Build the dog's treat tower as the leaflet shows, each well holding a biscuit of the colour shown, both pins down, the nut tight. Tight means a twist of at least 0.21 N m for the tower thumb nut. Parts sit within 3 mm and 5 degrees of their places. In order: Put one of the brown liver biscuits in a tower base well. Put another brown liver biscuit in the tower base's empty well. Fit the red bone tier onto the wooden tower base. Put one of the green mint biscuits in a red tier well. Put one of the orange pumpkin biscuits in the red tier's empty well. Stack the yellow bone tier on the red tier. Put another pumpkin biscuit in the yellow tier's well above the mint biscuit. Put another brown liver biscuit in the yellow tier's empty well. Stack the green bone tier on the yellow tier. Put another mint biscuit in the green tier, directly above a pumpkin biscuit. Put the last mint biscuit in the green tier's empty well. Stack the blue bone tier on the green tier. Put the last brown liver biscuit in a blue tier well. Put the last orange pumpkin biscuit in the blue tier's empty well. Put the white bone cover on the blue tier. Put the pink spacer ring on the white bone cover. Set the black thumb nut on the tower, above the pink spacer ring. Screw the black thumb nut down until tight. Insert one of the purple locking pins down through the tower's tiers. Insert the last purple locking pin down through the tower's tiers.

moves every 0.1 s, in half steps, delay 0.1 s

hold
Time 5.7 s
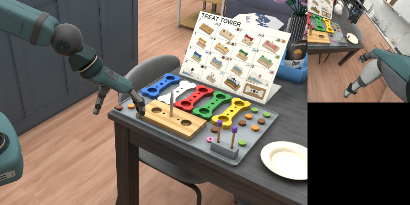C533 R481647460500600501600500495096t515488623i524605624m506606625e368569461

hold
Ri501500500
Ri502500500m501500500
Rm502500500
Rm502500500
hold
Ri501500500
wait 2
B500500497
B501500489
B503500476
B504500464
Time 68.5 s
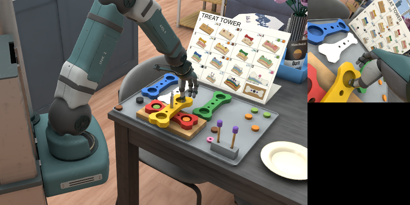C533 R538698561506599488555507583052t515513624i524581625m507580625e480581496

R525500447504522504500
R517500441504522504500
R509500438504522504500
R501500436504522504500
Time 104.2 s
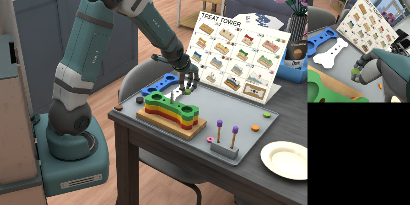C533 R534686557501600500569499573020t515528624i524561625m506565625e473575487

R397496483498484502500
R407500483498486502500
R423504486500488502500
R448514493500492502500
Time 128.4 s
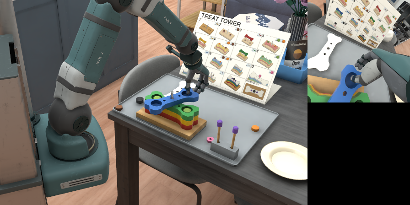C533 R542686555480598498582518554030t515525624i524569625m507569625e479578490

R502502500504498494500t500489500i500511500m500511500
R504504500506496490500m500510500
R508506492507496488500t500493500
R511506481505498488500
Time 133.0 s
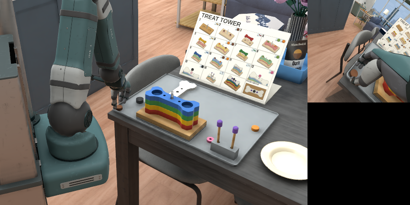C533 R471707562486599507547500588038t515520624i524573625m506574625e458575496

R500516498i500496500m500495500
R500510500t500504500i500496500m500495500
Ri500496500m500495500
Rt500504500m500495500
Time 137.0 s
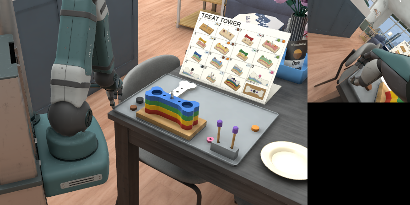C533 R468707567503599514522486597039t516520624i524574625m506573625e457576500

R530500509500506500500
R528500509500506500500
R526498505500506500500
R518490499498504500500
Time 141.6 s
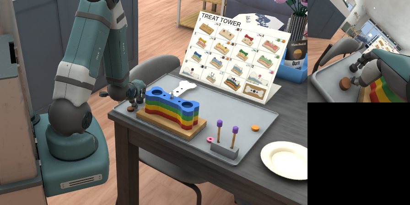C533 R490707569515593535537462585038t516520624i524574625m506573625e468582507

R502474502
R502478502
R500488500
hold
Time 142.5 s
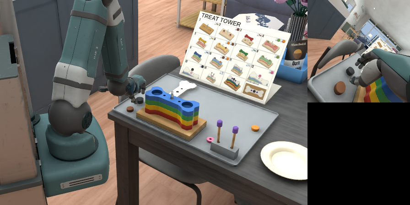C533 R490702568515593534537463585038t516520624i524574625m506573625e466579502

R487500487482498507500
R485500485477498511500
R481500483473498511500
R479502481471496513500
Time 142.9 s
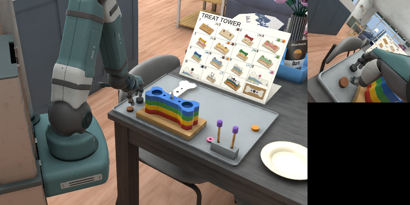C533 R487702565508598520538478590038t516520624i524574625m506573625e463576497

R481502481473498511500
R485504485478498509500
R489510489484498507500
R494516494490498504500
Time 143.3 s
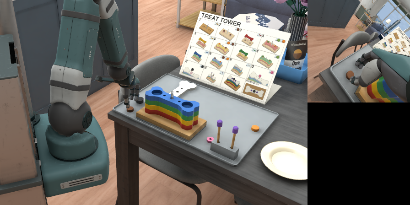C533 R483703561501600503537497593038t516520624i524574625m506573625e460574493

R498512498
hold
hold
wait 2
R500510500
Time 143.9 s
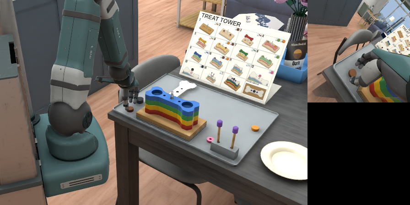C533 R482705560500600500536500593038t516520624i524574625m506573625e461574494

R500518500t500505500i500496500m500495500
R500520502
R500516500t500505500i500496500m500495500
R500508500t499504500i500496500m500495500
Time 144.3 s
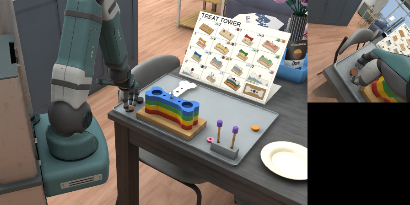C533 R482708560500600500536500593034t516523624i524572625m506571625e462576497

Ri500496500m500495500
Rt500503500i500496500m500495500
Rt500499500i500496500m500499500
Ri500496500
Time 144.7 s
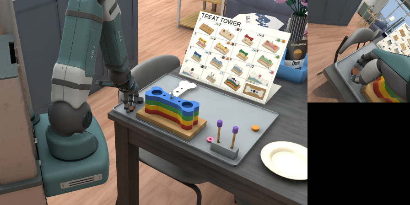C533 R482709560500600500536500593024t515527624i524566625m506565626e462576498

Rt500501500i500501500m500499499
Rt501506499i499500500m500497499
R500498500
R500480500t500504499
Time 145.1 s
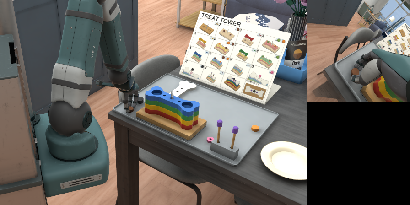C533 R482709560500600500536500593025t515526624i524565625m506565625e462576498

R500458500i500498499m500497499
R500434498
R502416498500502500500
R512408497500504500500
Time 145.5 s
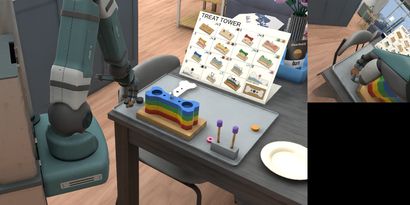C533 R482701560500600500536500593023t515527624i524565625m507564625e459572490

R526408493500508500500
R553426485500516500500t500505499
R575446478500522500500
R587470474498524500500
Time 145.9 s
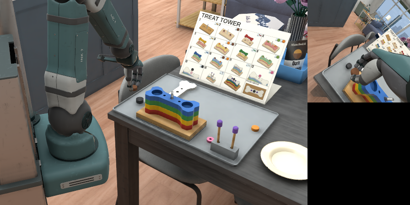C533 R488682559500600501542500591023t515527624i524565625m507564625e454568474

R587486474498522500500m500497499
R573504476498518500500
R555514481500514498500
R533524488
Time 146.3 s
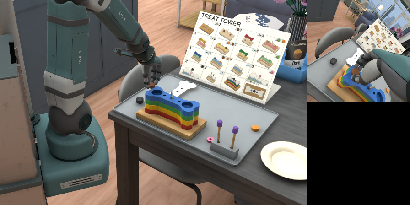C533 R504679554499600500556501583023t515527624i524565625m507564625e455568472

R514528495
R506520498
hold
hold
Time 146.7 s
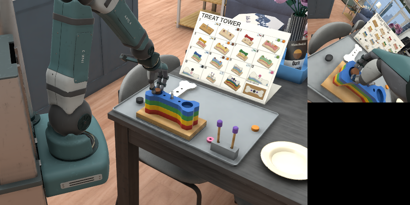C533 R508683553500600500558500581023t515527624i524565625m507564625e458569476

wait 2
Rt500502500i500499500m500498500
Rt500499500i500499500m500499500
Rt500498500i500502500m500502500
Rt500496500i500505500m500505500
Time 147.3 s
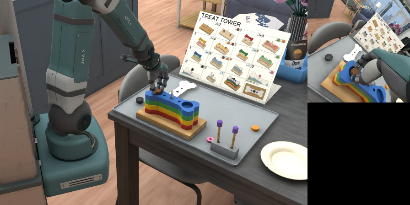C533 R509683552500600500558500581024t515526624i524565625m507564626e458569476

hold
Rt500499500m500505500
hold
Ri500501500
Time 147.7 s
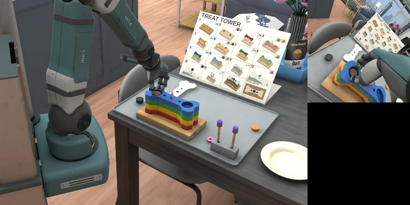C533 R509683552500600500558500581032t515523624i524570625m507569626e458569476

Rt500499500
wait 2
R512484503500502500500
R528470505500506500500t500498500i500503500m500503500
R559476513500510500500
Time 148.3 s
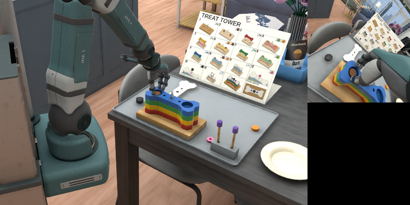C533 R509683553500600500559500581034t515522624i524570625m507571626e458569476

R589492518500514500500t500498500
R605506515500516500500
R610512501500518500500
R611518487500520500500
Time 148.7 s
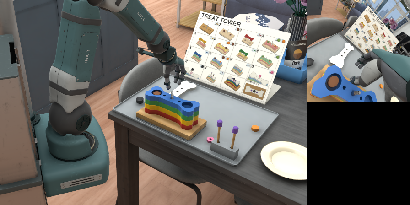C533 R526680556499600500566500575038t515521624i524573625m507574626e465571481

R611526477500520498500
R608532467500520498500
R604534459500520498500
R602534455500520498500
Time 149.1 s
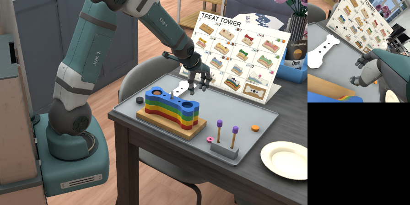C533 R546684554499600500575501566039t515520624i524573625m507574626e477576487

R602536455500518498500
R602536455500518498500
R602536455500516498500
R602536455500516498500
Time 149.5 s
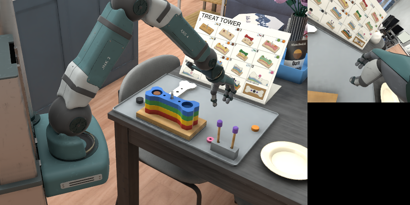C533 R567691546499600500584501555039t515520624i524573625m507574626e491583489

R600536455500516498500
R594534457500514498500
R584532462500512498500
R559532473500508498500
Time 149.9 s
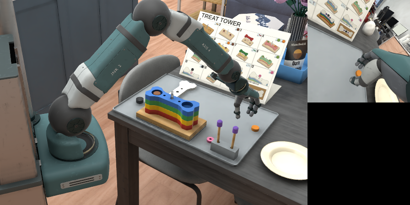C533 R591700536499600500590501544039t515520624i524573625m507574626e504593489

R533530484500504498500
R514516491
hold
R500500498
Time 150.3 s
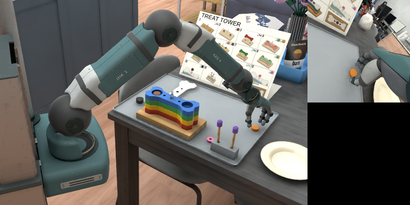C533 R599705532499600500592501540039t515520624i524573625m507574626e510600489

hold
hold
hold
R500508500
R500518500t500505500i500496500m500494499
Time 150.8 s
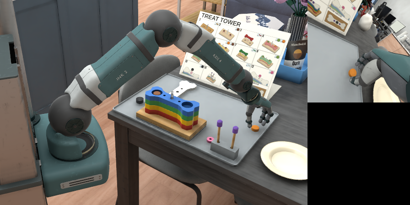C533 R599705532500600500592500540039t515520624i524573625m507574626e510600489

R502520500
R502516500t500505500i500496500m500495500
R500508500t500504500i500496500m500496500
Rt500504500i500496500m500496500
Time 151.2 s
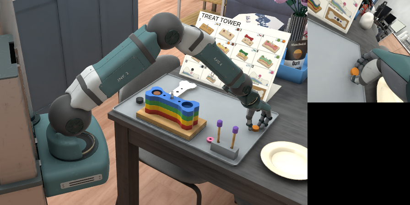C533 R600709532500600500592500540029t515525624i524569625m507568625e511602489

Rt500504500i500496500m500495500
Rt500499500i500496500m499500500
Rt500501500i500501500m499500500
Rt500505499i500499500m500498499
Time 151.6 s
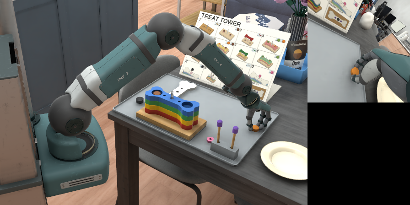C533 R599709532500600500592500540024t515527625i524566625m507565625e511602489

hold
R498498500
R494482500
R484464499i499498499
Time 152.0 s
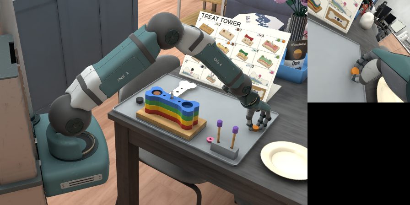C533 R599709532500600500592500540023t515528624i524566626m507565625e511602489

R458454500500498500500
R430456501500494500500
R414454502500492500500m500497499
R410452502500492500500t500505499
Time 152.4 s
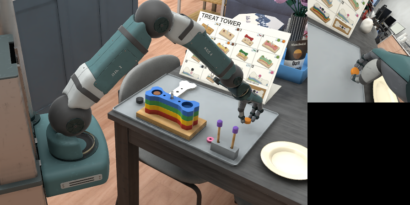C533 R588700532501600500590499543023t515528624i523566625m507565625e504593488

R408452501500492502500i500498500
R406452501500492502500
R406450501500492502500
R406450501500490502500
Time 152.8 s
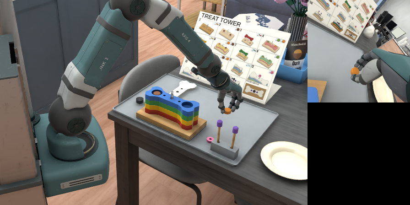C533 R569689532501600501588499548023t515528624i524566625m507565625e489580484

R406452501498490502500
R408452503498490502500
R412456504500490502500
R418464504500490502500
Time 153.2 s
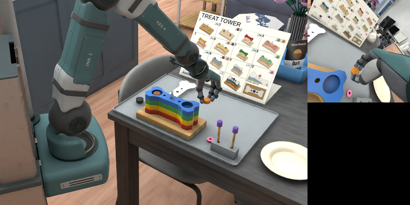C533 R549679532501600500584499554023t515528624i524566625m507565625e471572477

R432480505500490502500
R450498504498492502500
R470518503
R486534503500498502500
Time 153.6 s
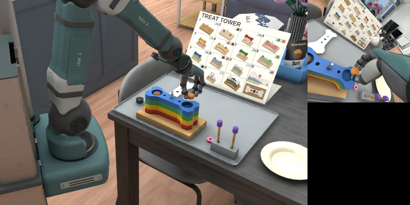C533 R537676532500600500580500560023t515528624i524566625m507565625e460568471

R494538504
R498534502
R500518500
R500506500
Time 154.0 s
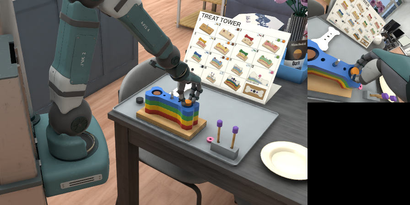C533 R535683532500600500580500560023t515528624i524566625m507565625e464569474

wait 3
R500500498
Rt501504499
Rt500501500i500499500m500499500
Rt500499500i500501500m500501500
Rt500497500i500503500m500503500
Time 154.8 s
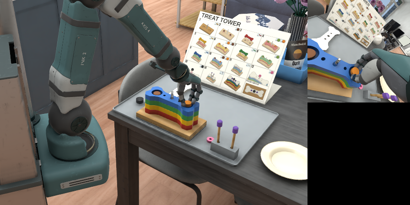C533 R535684532500600500580500560023t516528624i524566625m507565625e464569474

Rt500495500i500505500m500505500
Rt500496500
Rm500503500
hold
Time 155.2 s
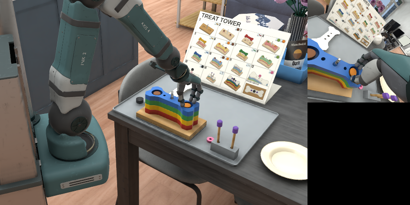C533 R535684532500600500580500560032t515523625i524570626m507569625e464569474

hold
hold
R499492516500496500500t500489500i500511500m500511500
R502484536498492502500t500487500i500512500m500513500
R505484564496488504500
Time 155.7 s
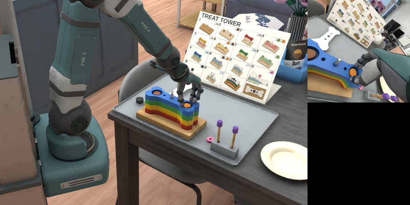C533 R535683533500600500580500561038t515521625i524574626m507573625e464569474

R504488588496486506500t500495500
R503494602496484508500
R499500608494482508500
R495510608494482506500
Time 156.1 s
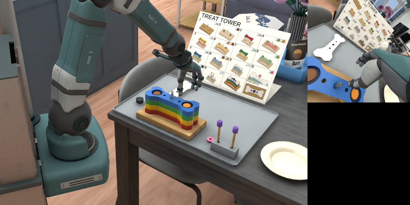C533 R536680550496600496573506568059t515510625i524583626m507584625e469572482

R489520608496484504500
R483530605498484504500
R481536603498484504500
R479542599498486504500
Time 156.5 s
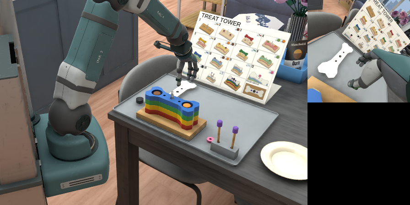C533 R535684572492599491563512577059t515510625i524583626m507584625e476579496

R477546597498486504500
R475548595498486502500
R475548595498488502500
R478544589498490502500
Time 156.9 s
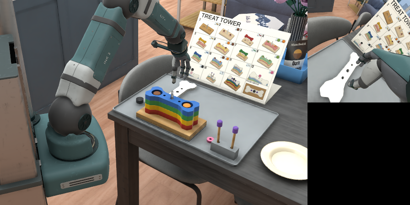C533 R530694593491599486554516582059t515510625i524583626m507584625e481591511

R482540579498490502500
R487534555
R490530532500496500500
R495516512
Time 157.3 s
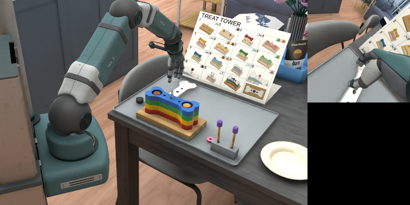C533 R527702609490598483548519585059t515510625i524583626m507584625e483603523

hold
hold
hold
R500500500
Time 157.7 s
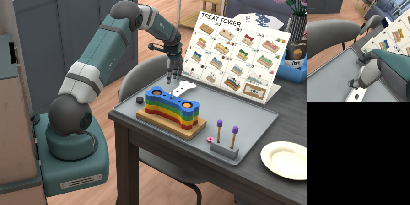C533 R526704610491598483547519586059t515510625i524583626m507584625e483605524

hold
hold
R508512496500502500500
R518524491500504500500
R535520486500506500500
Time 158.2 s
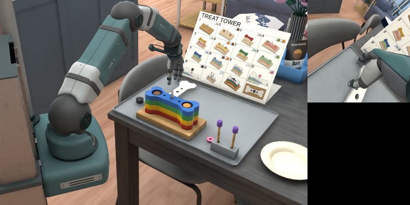C533 R527706610491598483548519585059t515510625i524583626m507584625e483606524

R551508480500510500500
R557500473500510500500
R556498465500510500500
R550498458500510500500
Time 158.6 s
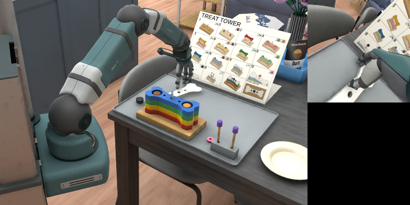C533 R537708605489598484554519582059t515510625i524583626m507584625e488608523

R546500454500512500500
R541500448500512500500
R533500444500510500500
R525498441500508500500
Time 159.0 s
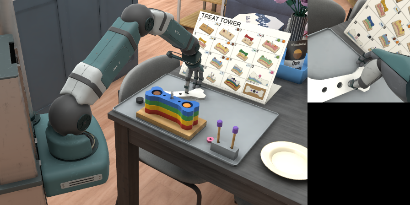C533 R546708595488598485561519577059t515510625i524583626m507584625e492606519

R519500441500508500500
R513500449500508500500
R506500456500506500500
R502498462500504500500
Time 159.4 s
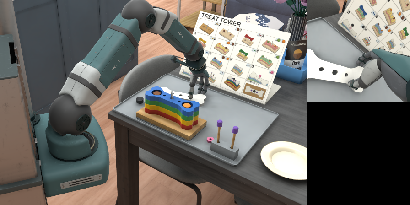C533 R550708584487598486565519574059t515510625i524583626m507584625e493601513

R502498468
R499484484
R492474502502498498500
R469480513506494494500
